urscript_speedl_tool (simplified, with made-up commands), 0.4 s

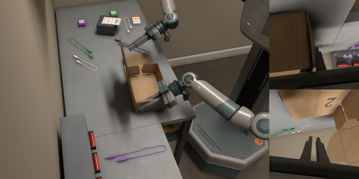R -17 856 1072, -84 43 -34, 22 -32 -92, 14. L 39 940 734, -82 56 -14, 20 5 -98, 9. Base. Camera 983, 0 74 67, 100 -1 0

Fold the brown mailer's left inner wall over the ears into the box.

right: speedl(in_tool([-0.016, -0.203, -0.001, -0.18, 0.19, 0.36]), a=5)
right: rq_move(228)
left: speedl(in_tool([-0.001, 0.009, -0.003, 0.12, -0.01, -0.18]), a=5)
left: rq_move(255)
set_base([0.000, 0.000, 0.000])
